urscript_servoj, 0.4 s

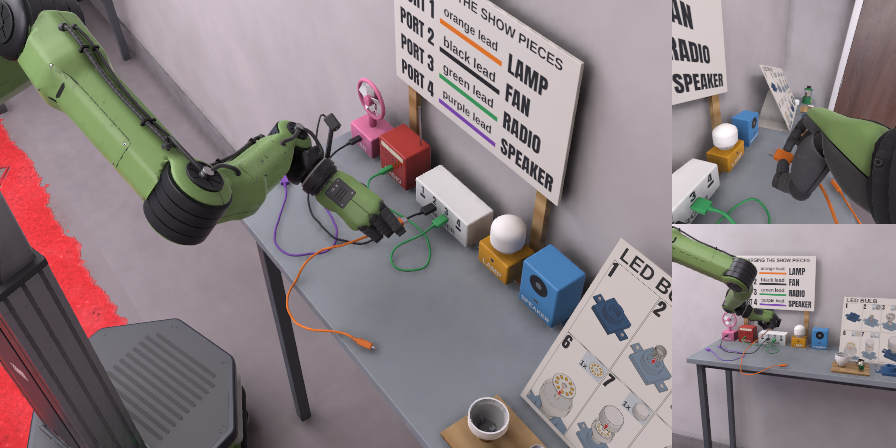R joints -34 68 112 -91 153, 314 -591 128, 38 -42 -82, -36 -89 28, 5, tips 18 32 106, 18 61 108, 7 45 63, -10 43 56. Torso joints 823. Base. Camera -387 -1142 1127, 48 47 -74, 63 -77 -8
servoj([-0.5996, 1.1837, 1.9474, -1.5909, 2.6733])
rq_move(241)
set_thumb([0.018, 0.032, 0.106])
set_index([0.018, 0.061, 0.108])
set_middle([0.007, 0.045, 0.063])
set_ring([-0.010, 0.043, 0.056])
set_torso([0.823])
set_base([0.000, 0.000, 0.0000])

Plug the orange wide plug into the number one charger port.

servoj([-0.5976, 1.1842, 1.9481, -1.5933, 2.6723])
rq_move(250)
set_thumb([0.018, 0.034, 0.105])
set_index([0.019, 0.056, 0.105])
set_base([0.000, 0.000, 0.1539])
